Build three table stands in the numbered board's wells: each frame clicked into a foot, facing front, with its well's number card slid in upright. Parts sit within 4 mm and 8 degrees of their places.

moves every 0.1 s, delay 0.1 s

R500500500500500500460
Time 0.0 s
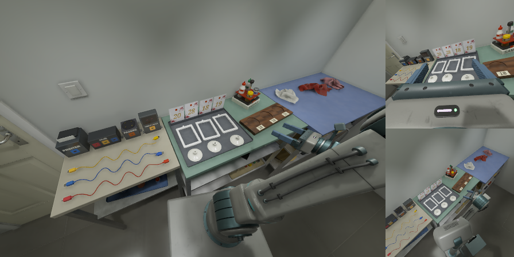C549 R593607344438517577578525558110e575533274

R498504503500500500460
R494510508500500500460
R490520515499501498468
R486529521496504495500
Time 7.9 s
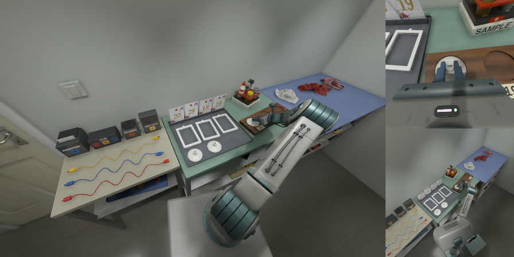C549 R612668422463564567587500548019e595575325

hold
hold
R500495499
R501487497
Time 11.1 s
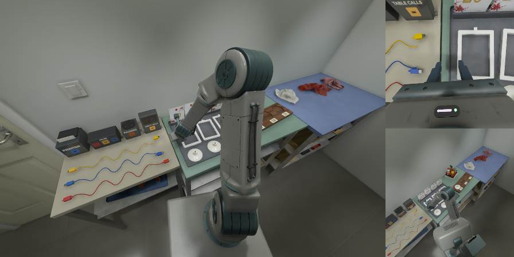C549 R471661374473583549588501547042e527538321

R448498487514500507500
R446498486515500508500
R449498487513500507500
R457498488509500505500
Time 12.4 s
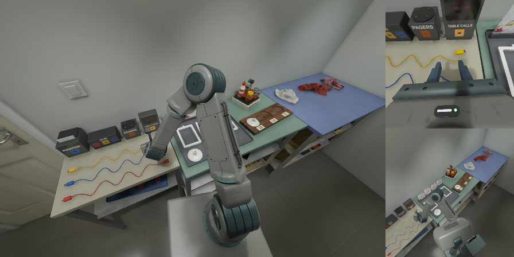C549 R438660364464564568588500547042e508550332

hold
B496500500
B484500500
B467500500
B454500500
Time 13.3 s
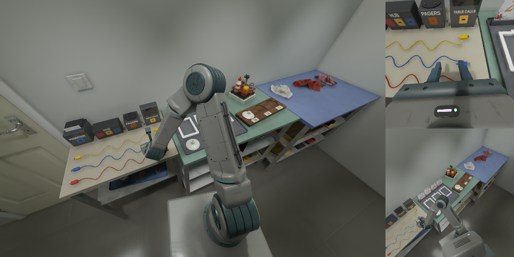C548 R438660365464564568588500547042e508550331

B492500498
B501500493
B502500485
B500500476
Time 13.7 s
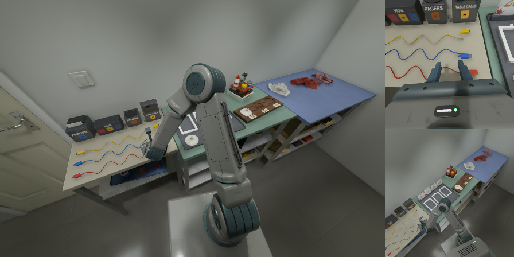C549 R438661364464564568588500547042e509550332

R501499500 B500500468
B500500461
R501500501500501500500 B500500453
R501500500 B500500447
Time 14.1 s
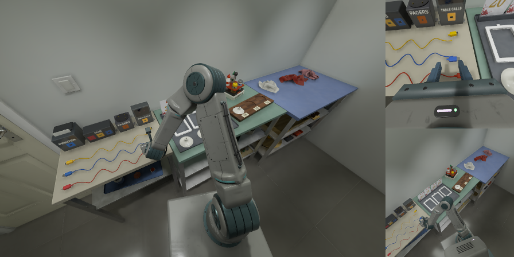C549 R438661364464564568588500547042e510550332

B500500441
B500500435
B500500429
R501499500 B500500425
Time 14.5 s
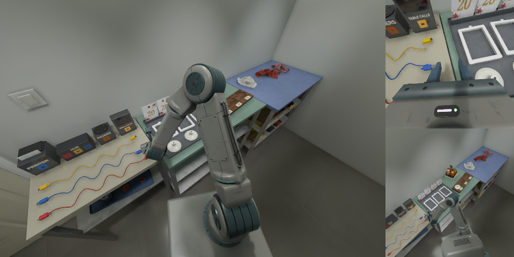C549 R438661365465564568589500546042e510550333

B500500421
B500500418
B500500415
B500500414
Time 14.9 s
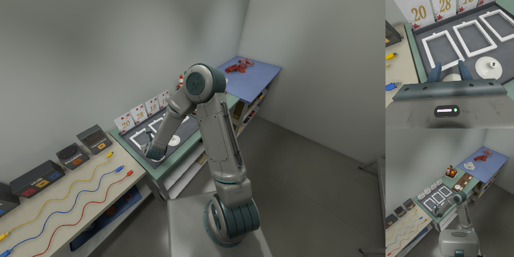C549 R438660365465564568589500546042e511550333

B500500413
B500500413
B500500414
B500500416
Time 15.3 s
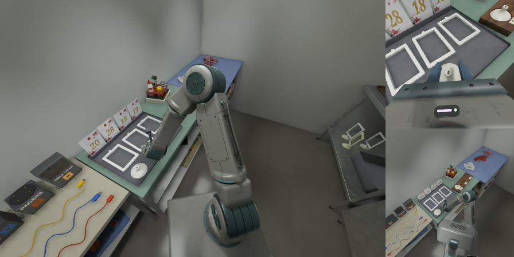C549 R438660365465564568589500546042e511550333

B500500418
B500500421
B500500425
R500500500 B500500431
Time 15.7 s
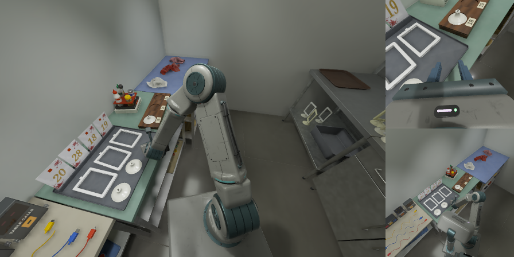C549 R438660365464564568589500546042e510550333

B500500437
B500500443
B500500449
B500500456
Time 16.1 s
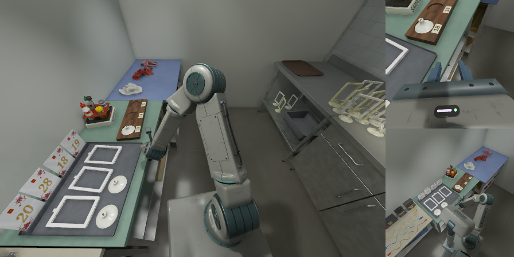C549 R438660365464564568589500546042e510550332

R499500499 B500500463
B500500471
B500500479
B500500488
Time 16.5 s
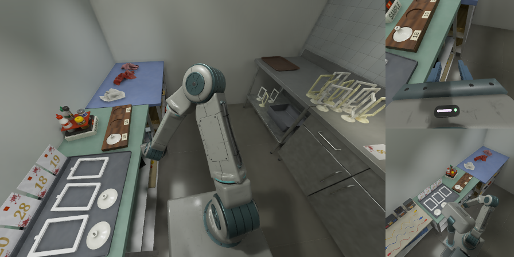C549 R438660364464564568589500546042e509550332

R500500499 B501500495
B506500500
B515500501
B525500501
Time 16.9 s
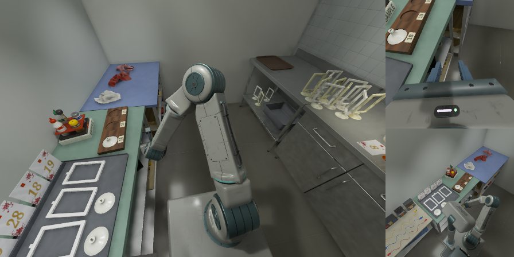C548 R438660365464564568589500546042e508550334

B535500500
B545500500
B553500500
B559500501
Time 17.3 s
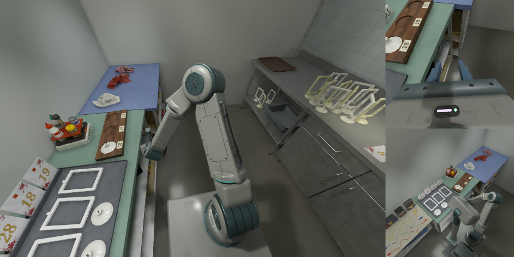C548 R438660364464564568589500546042e507550335

B564500501
B567500501
B570500500
B570500500
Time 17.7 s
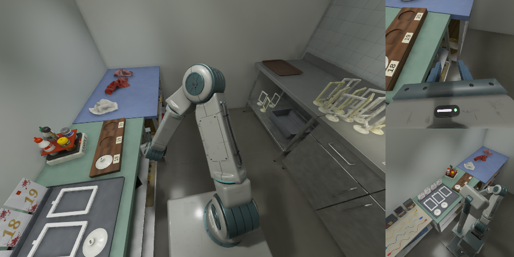C549 R438661364465564568589500546042e507550336

B569500500
B567500501
B563500501
B557500501
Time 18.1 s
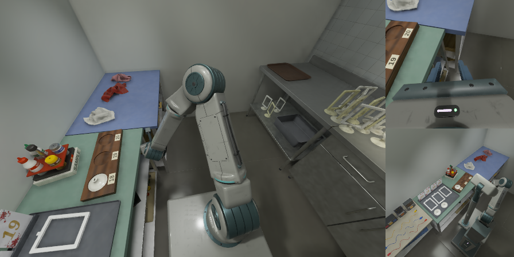C549 R438661364464564568589500546042e507550335

B550500500
R500499499 B542500500
B533500500
B523500500
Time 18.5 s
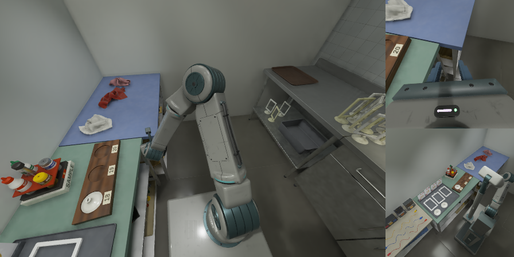C549 R438661364465564568589500546042e508550333

B513500500
B504500501
B500500506
B499500513
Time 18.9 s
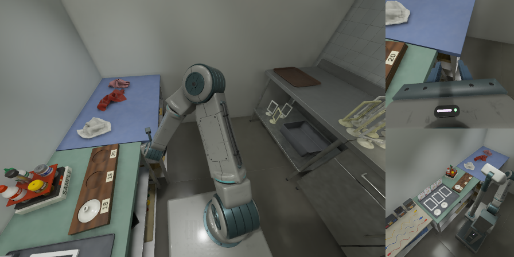C549 R438661364464564568589500546042e508550332

B500500521
R499500500500499500500 B500500528
B500500535
B500500542
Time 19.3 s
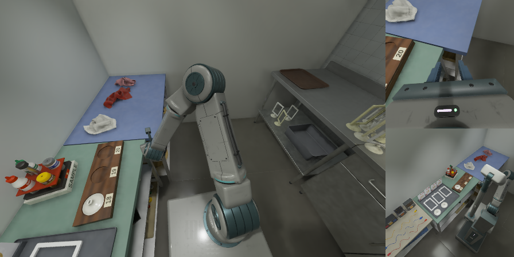C549 R438661364464564568588500547042e507550332

B500500548
R500500499 B500500554
B500500559
B500500564
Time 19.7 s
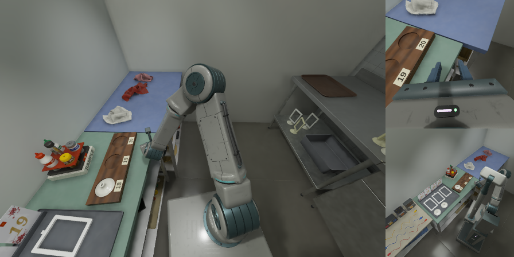C549 R438660364464564568588500547042e506550331

R499500500 B500500569
B500500574
B500500578
B500500581
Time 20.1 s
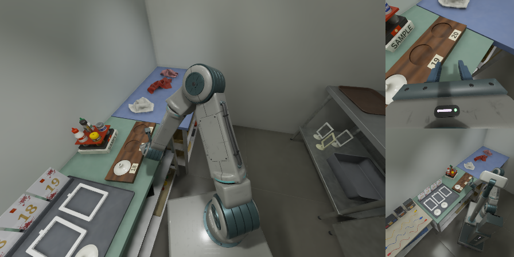C549 R437661364464564568588500547042e506550331

B500500583
B500500585
B500500587
B500500589
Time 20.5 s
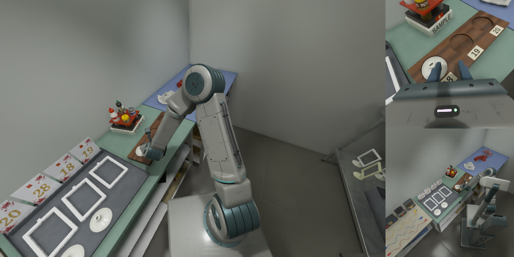C549 R437661364464564568588500547042e505550331

B500500589
B500500588
B500500587
B500500586
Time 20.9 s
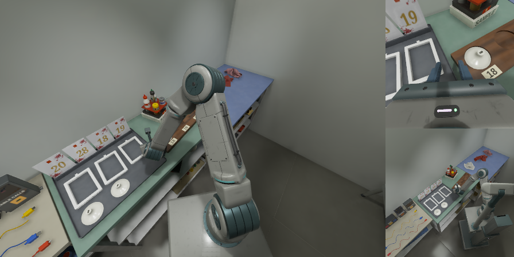C549 R437661364464564568588500547042e505550331

B500500583
B500500580
B500500577
B500500573
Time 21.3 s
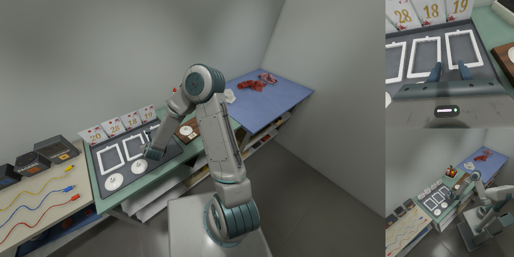C549 R437661364464564568588500547042e506550331

B500500568
B500500563
B500500558
B500500552
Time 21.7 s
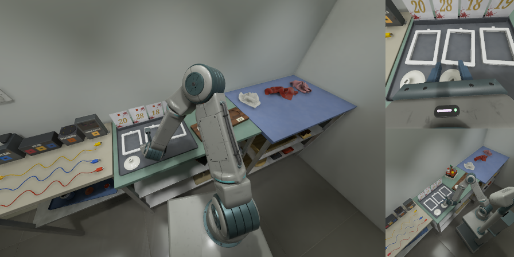C549 R437661364464564568588500547042e506550331

R501500500 B500500545
B500500539
B500500532
B500500526
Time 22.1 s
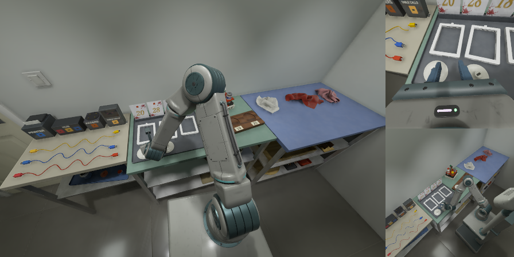C549 R438661364464564568588500547042e507550332

R501499501 B500500518
B500500511
R501500501
hold
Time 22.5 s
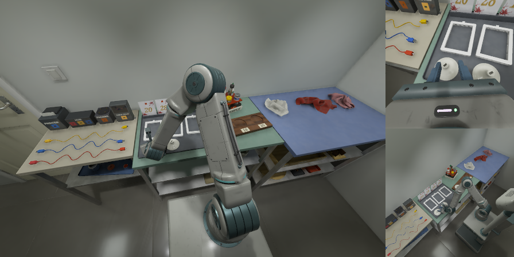C549 R438660364464564568588500547042e508550332

hold
hold
R495506502 B500500500
R489513505
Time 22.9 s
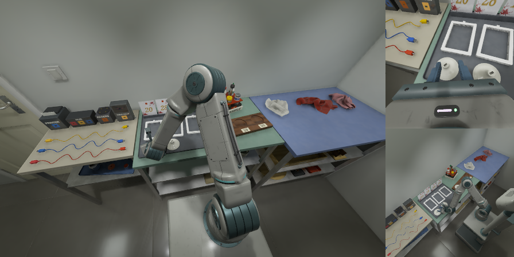C549 R437661365464564568588500547042e507551333

R485520507
R486523507
R492520505
R496515503
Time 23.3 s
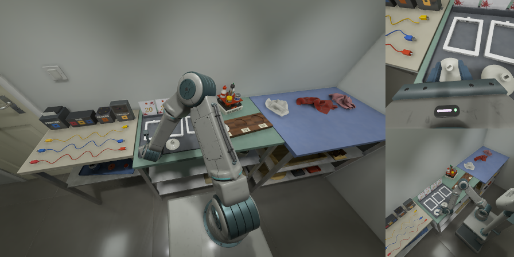C549 R432670367464564568588500547042e502560339

R499508501
hold
hold
hold
hold
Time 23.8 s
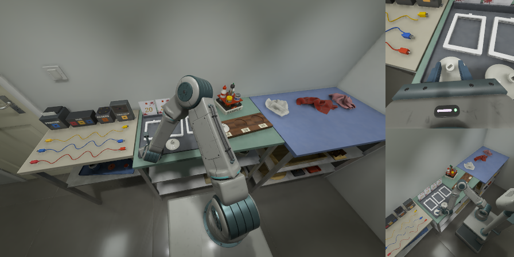C549 R432672368464564568588500547042e501562340

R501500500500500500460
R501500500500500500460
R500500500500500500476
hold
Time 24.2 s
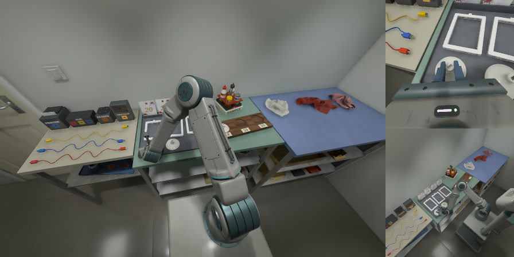C549 R432672368464564568588500547019e501562340

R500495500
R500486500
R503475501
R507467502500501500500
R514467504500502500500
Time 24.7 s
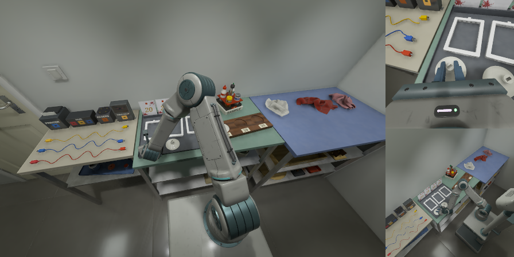C549 R433665368464564568588500547020e505554335

R522475506499503500500
R533484510499505500500
R544491513499507499500
R553494516499508499500
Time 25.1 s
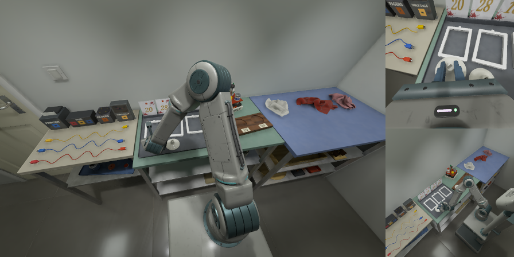C549 R444655371468565569591500542019e515545328

R560495517498510500500
R564495518498511500500
R564496518499511499500
R564496519499511499500
